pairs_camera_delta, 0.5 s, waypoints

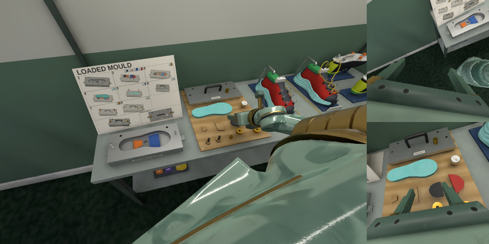R 245 -29 664, -17 -10 98, 97 -18 15, 69. L -449 130 141, -15 8 98, 89 45 10, 110. Base. Head -37 52. Camera 590, 0 -62 -79

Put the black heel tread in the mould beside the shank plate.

R: position x=+17 y=+10 z=+19 rotation rx=+0.2 ry=+0.4 rz=+0.1 | L: position x=+0 y=+0 z=+0 rotation rx=+0.0 ry=+0.0 rz=+0.0 | base forward=+0 left=+0 turn_left=+0.0
